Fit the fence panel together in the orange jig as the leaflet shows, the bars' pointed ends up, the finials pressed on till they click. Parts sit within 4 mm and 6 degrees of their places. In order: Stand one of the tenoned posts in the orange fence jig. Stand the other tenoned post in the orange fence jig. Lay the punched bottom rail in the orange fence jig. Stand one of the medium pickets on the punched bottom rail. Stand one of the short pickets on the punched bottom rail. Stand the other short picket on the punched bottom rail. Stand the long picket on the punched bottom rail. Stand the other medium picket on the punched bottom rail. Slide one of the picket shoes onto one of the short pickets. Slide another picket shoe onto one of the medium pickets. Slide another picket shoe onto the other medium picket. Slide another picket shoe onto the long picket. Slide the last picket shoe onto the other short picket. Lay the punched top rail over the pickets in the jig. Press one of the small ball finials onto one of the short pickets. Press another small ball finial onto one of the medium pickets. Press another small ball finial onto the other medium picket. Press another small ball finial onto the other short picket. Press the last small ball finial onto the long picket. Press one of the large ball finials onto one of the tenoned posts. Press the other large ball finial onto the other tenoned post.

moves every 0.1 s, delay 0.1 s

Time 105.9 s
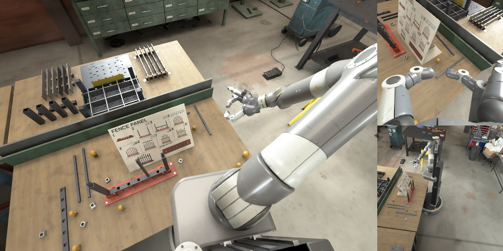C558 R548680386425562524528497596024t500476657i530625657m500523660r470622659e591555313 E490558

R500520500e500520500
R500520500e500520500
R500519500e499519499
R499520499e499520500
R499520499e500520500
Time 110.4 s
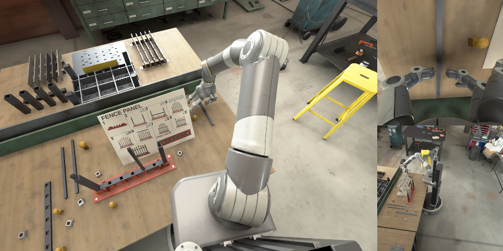C558 R521712420495600497407494463024t500476657i530625657m500523660r470622659e549575354 E490558

hold
hold
hold
R501506500
R501513500
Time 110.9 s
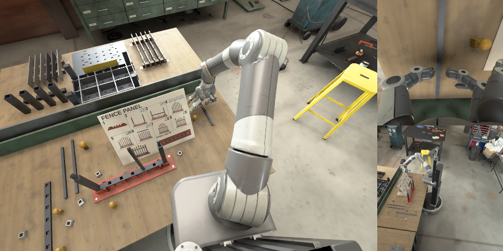C558 R521713420495600498408495462024t500476657i530625657m500523660r470622659e549575354 E490558

R500517500
R500517500
R500515500
R500511500
R500506500500501500500
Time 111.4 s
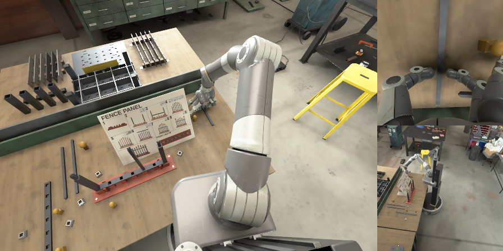C558 R522722420495600498408495462024t500476657i530625657m500523660r470622659e548581357 E490558

Rt500499501
R500502499
Rt500499502
R500502499500500501500t500503501m500496500r500503498
Rt500504501m500495500
hold
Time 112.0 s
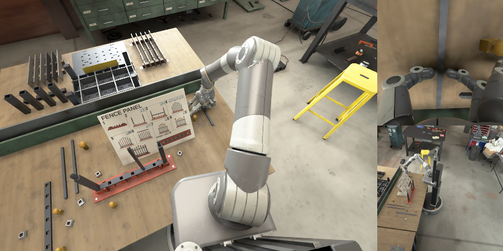C558 R522722420495600498407495463022t500476657i530625657m500522660r470623659e548582357 E490558

Rt500503501m500495500
Rt500502501m500495500
Rt500502501
Rt500503501m500501500
Rt500503501
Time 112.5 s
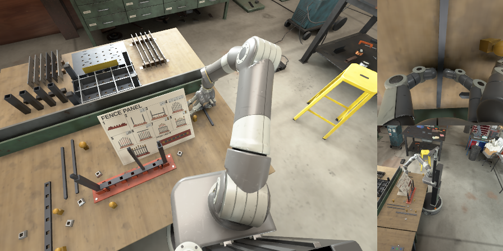C558 R522722420495600498407495463011t500481657i530625657m500515660r470625657e549582357 E490558

Rt500500501
Rt500503498i500498502m500490495r500497503
Rt500508495i500495505m500481490r500493506
Rt500513492i500491507m500475485r500493506
Ri500491507m500478487r500492506
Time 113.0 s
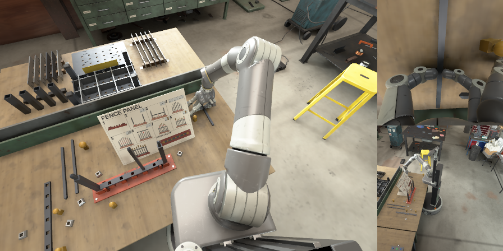C558 R522722420495600498407495463006t500483656i530621660m500513658r470621660e549582357 E490558

Rt500513493i500492506m500478487r500492506
Ri500492505r500492506
Ri500492505r500492505
Ri500492505r500492505
Ri500492505r500492505
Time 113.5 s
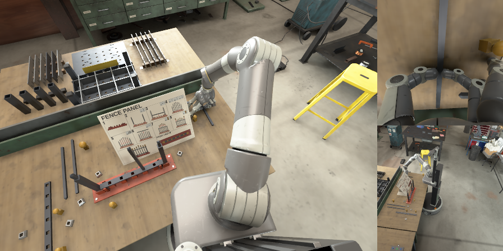C558 R521722420494600498407494463005t500484656i530611667m500512659r470612667e549582357 E490558

R501499500i500492505r500492505
R501497500
R501496501i500492505r500492505
R501496501i500492505r500492505
R500495500i500492505r500492504
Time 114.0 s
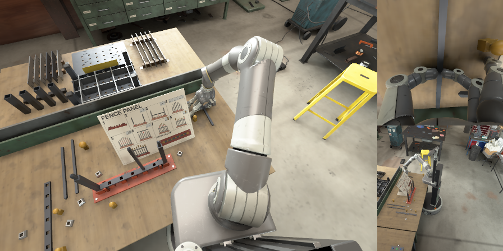C558 R522721420494600498407493463005t500484656i530605671m500512659r470605671e550581357 E490558

R500493500
R500485500
R500474500i500499500r500496502
R500461501
R500451501
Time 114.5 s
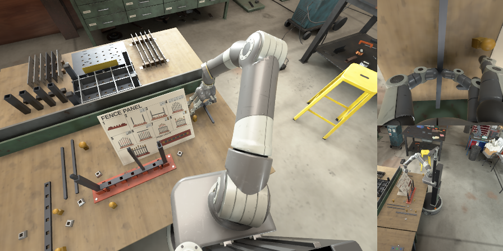C558 R522712420495600498407494463005t500484656i530598675m500512659r470597676e549576354 E490558

R501446503i500498500
R501445504
R502445507i500497501
R505449506
R514471489
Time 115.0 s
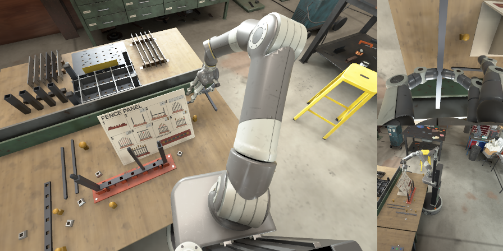C558 R523683423495600499407495462005t500484656i530595676m500512659r470595676e549561345 E490558

R521496470
R523517461
R520528461
R516536463
R514539465
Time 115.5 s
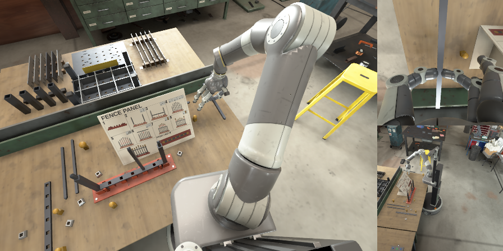C558 R533688406495600498407495463005t500484656i530595676m500512659r470595676e555553336 E490558

R513541467
R512541469
R509540474
R508537479
R504525488
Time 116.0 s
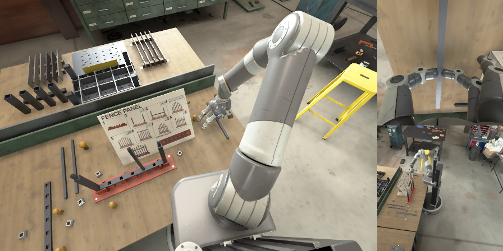C558 R539711390495600498407494463005t500484656i530595676m500512659r470595676e559558340 E490558

R501512496
R501507499
R501507500
R500507500
R500506499
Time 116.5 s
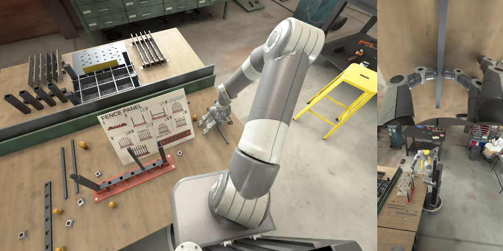C558 R540719387495600498407494463005t500484656i530595676m500512659r470595676e559563343 E490558

R500506499
R500506499
R500505499
hold
hold
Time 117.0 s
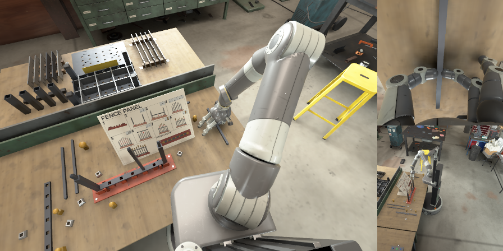C558 R540721388493600498408492463005t500484656i530596675m500512659r470597676e561565344 E490558

hold
R499504499t500507497i500499501m500488494r500499500
R499503499t500501500i500500501m500499500r500500501
Rt500498500i500499500m500501500r500500501
R499500498t500497499i500499500m500502499r500499500
R499493498t500496499i500500499m500503499r500501499
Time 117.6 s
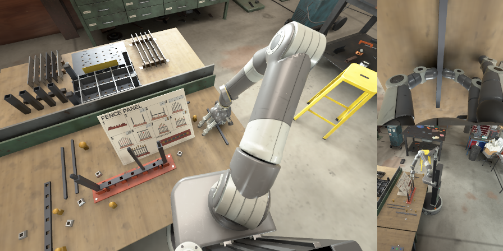C558 R540721388492600497408492463008t500483657i530597675m500514660r470598675e562565344 E490558

R499486499t500493500i500506497m500508500r500503498
R499482500t500495501i500518490r500517490
R500483500t500496501i500520488m500506500r500517490
R500490500i500516490r500516489
Ri500512491r500513490
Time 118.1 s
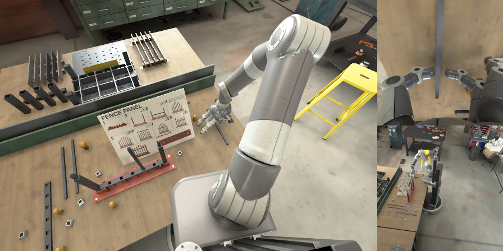C558 R540714387495600498407494463021t500476657i530611667m500521660r470610668e560559341 E490558

R500500500i500508493m500501501r500510492
Ri500506495
Rr500503497
hold
R501499497
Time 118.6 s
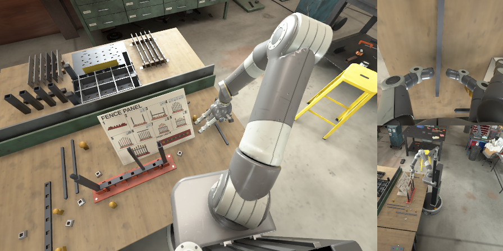C558 R540713387495600498407494463024t500475657i530625657m500523660r470624658e560559340 E490558

R503496492500500499500
R508495484
R512497473
R517498463
R520494456
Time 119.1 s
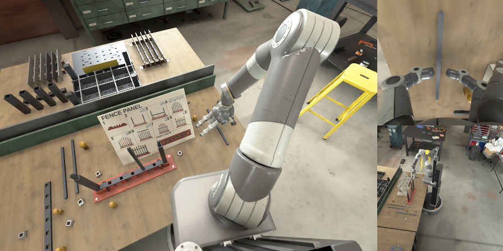C558 R543712380496600498407495462025t500475657i530625657m500523660r470624657e560555337 E490558

R519492457
R516496463
R511503475
R505510488
R501511496
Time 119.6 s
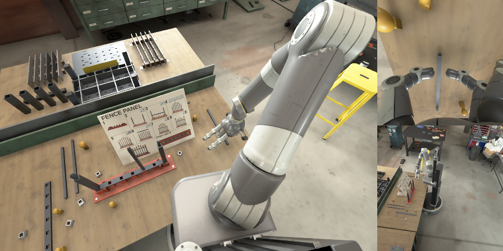C558 R552710360496600499407495463025t500475657i530625657m500523660r470624657e564548328 E490558

hold
hold
hold
hold
R500506501
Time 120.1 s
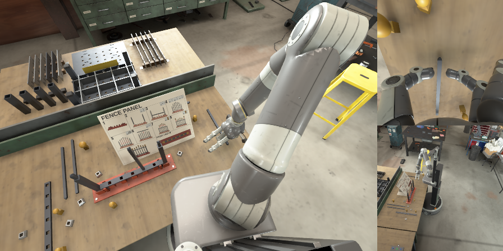C558 R552713359496600498407495463025t500475657i530625657m500523660r470624657e564550330 E490558

R500513500
R500517500500500501500
R500517500
R500515499
R499512500
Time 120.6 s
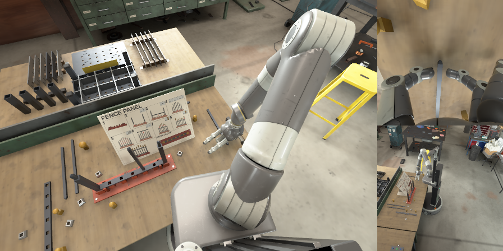C558 R552719359495600498407494462025t500475657i530625657m500523660r470624657e564555335 E490558

R500506500
R500502500t500500501
Rt500499502
hold
Rt500502502m500495500
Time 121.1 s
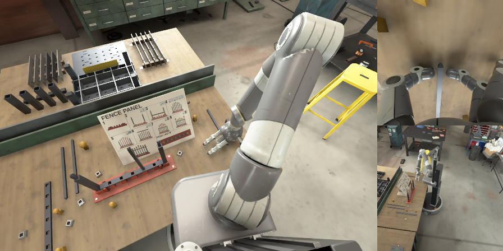C558 R552722359495600498407495463023t500476656i530625657m500523660r470624657e563557338 E490558

Rt500503502
Rm500495500
Rt500503501m500495500
Rt500503501m500495500
Rm500495500
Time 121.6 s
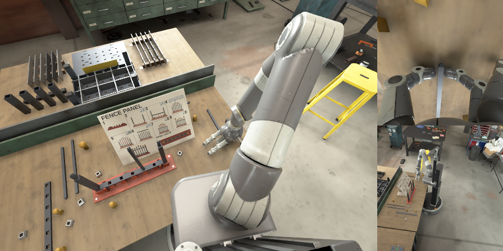C558 R552722359495600498407495463015t500479657i530625657m500518660r470624657e563557338 E490558

Rt500503501m500501500
Rt500503501
Rt500501500i500499501m500495498
Rt500506497i500496504m500484492r500496504
Rt500510494i500493506m500476486r500493506
Rt500513493i500491507m500477485r500493506
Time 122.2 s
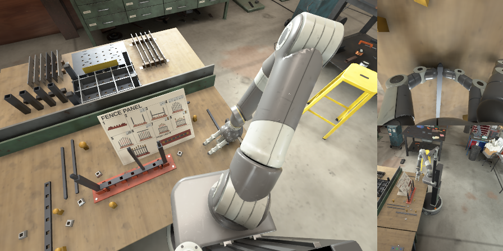C558 R552722359495600498407495462007t500483657i530624658m500513660r470624657e563557338 E490558

Rt500514493i500490507m500477486r500492506
Ri500493505r500492506
Ri500496503r500492506
Ri500497502m500477485r500492505
Ri500497502r500492505
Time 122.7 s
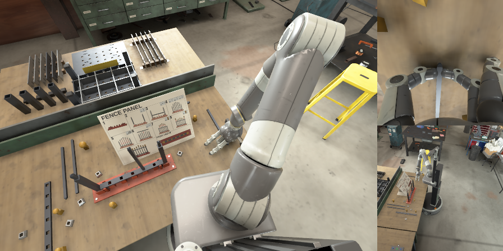C558 R552722359494600498407494463005t500483656i530611668m500512660r470612667e564557337 E490558

R501500500r500492505
R501492500500499499500r500492505
R501482501499499498500i500498501r500492505
R500470502498500498500r500493504
R499461502496500498500
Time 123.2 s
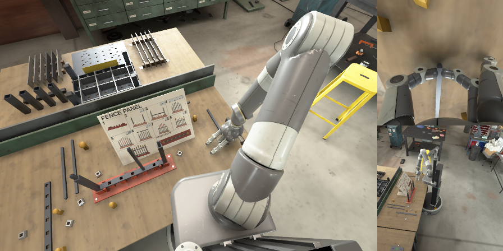C558 R552718359495600497408494462005t500483657i530605672m500512660r470603672e564555334 E490558

R499454502494500497500
R499451502493500497500t500514492r500497501
R499450503491500497500
R499450503489500496500
R499451503487500495500r500497501
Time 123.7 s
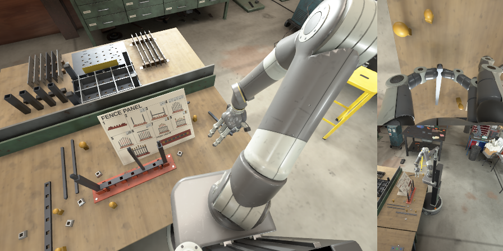C558 R552694360500599485407495462005t500483657i530602674m500512660r470597675e561541320 E490558

R498452503485500494500
R498458503484500494500
R499464503484501494500
R500470503484501493500
R500472502485500493500
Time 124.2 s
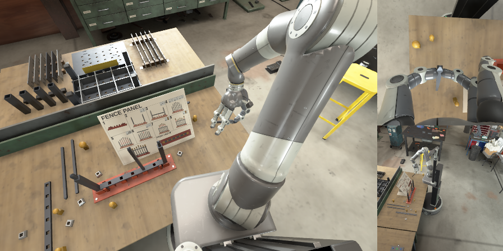C558 R551670360510591460407495464005t500483657i530602674m500512660r470595676e553537318 E490558

R499471501489500496500
R498470499494499498500
R491473492497495498500
R481478484498491498500
R472481476497487498500
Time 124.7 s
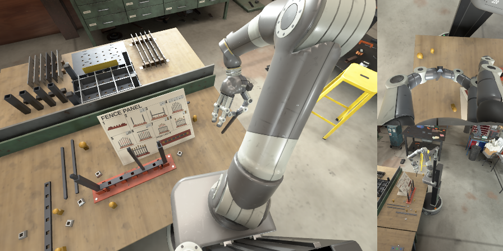C558 R550654359518582446408495462005t500483657i530602674m500512660r470595676e548537319 E490558

R466482471497484498500
R464483469497482498500
R463484471497482498500
R461486474497482497500
R461488476497482497500
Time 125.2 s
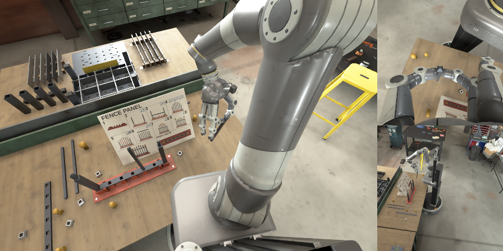C558 R533645345537579451423497436005t500483657i530602674m500512660r470595676e536529307 E490558

R460490478497483497500
R460491479497483497500
R460492479497482498500
R460492479498482498500
R460493479499483497500
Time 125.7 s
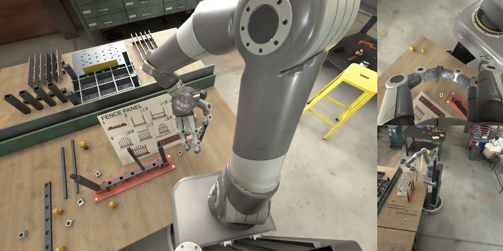C558 R511639332557574464450497413005t500483657i530602674m500512660r470595676e526527302 E490558

R459494479499483497500e483505510
R459496480499482497500
R460496481499482497500
R460497482499483496500
R460499483499483496500
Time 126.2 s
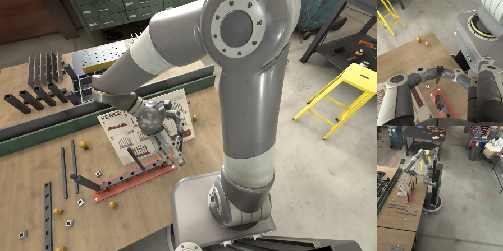C558 R489636322570569486482498402005t500483657i530602674m500512660r470595676e516530306 E490558

R460501486500482497500
R461502488500482497500
R462504490501482497500
R464507494501483497500
R473508497501486498500
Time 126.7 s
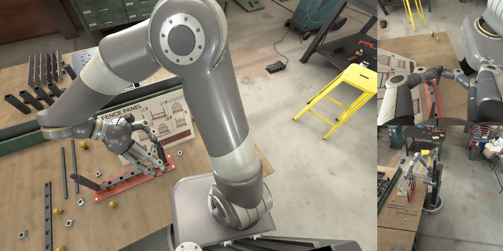C558 R467637315576564511516498401005t500483657i530602674m500512660r470595676e497538312 E490558

R483507500501489499500
R490506501500491499500
R492505501500493499500
R494505501501494499500
R497504501501496500500
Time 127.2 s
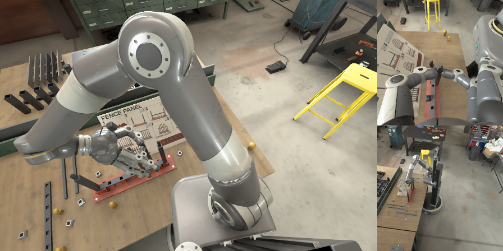C558 R457641315575561527536497407005t500483657i530602674m500512660r470595676e486543311 E490558

R499502501500497500500
hold
R500500501
hold
R500499500
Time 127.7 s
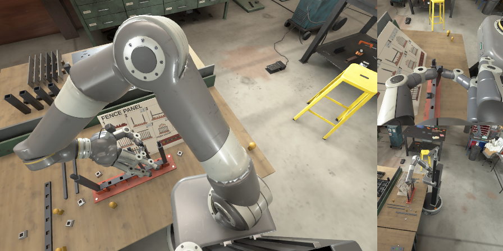C558 R456643316574560531540498409005t500483657i530602674m500512660r470595676e484544311 E490558

hold
hold
R500500502
R499501504
R499502505
R499502505
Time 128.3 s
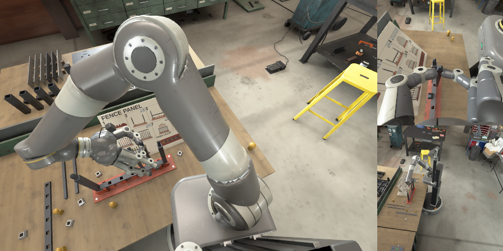C558 R456643317573560531540498409005t500483657i530602674m500512660r470595676e484544311 E490558

R499502505
R499501504
R498501504e500504505
R498501504e500504505
R500502503
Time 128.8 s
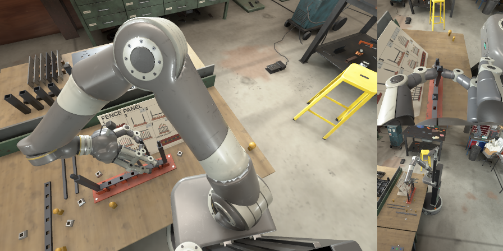C558 R455644319574560531540498409005t500483657i530602674m500512660r470595676e484546313 E490558

R500503501
R500503500
R500503500
R500503500
R500503499
